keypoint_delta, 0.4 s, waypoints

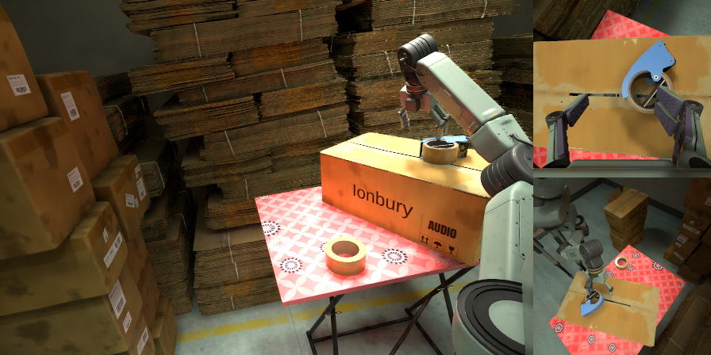R 441 274 872, 30 89 34, 61 10 -78, 101. Camera 586, -5 40 91, 99 11 0

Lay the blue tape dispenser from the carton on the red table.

R586513512550510482506489453
